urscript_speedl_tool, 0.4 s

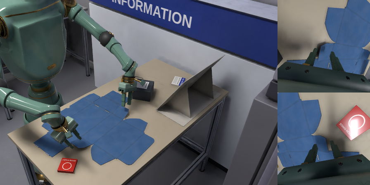R -264 904 859, 34 93 16, -56 34 -75, 43. L -38 904 1155, -7 92 -38, -57 -35 -74, 43. Base. Camera 961, 2 58 81, 100 -3 0

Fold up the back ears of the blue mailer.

speedl(in_tool([-0.010, -0.058, 0.053, 0.14, 0.00, 0.02]), a=5) # right
rq_move(156) # right
speedl(in_tool([-0.010, 0.057, 0.052, -0.13, -0.01, -0.02]), a=5) # left
rq_move(155) # left
set_base([0.000, 0.000, 0.000])
